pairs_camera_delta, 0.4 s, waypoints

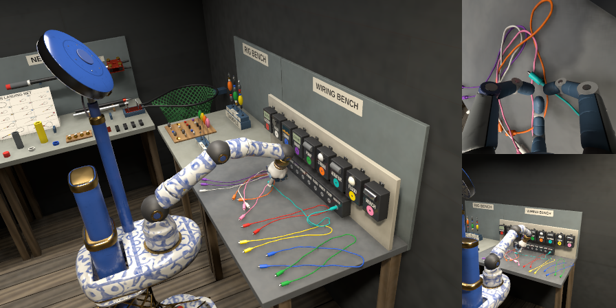R 203 130 1930, -13 54 83, 50 76 -42, 16, tips 0 -16 132, 14 8 132, -14 8 132. Base. Camera 1930, -10 -87 -49

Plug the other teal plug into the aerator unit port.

position x=+10 y=+6 z=-14 rotation rx=-7.6 ry=-14.4 rz=-26.4 grip=-1 thumb thumb_x=+0 thumb_y=+1 thumb_z=+1 index index_x=+0 index_y=+0 index_z=+1 middle middle_x=-1 middle_y=+1 middle_z=+1
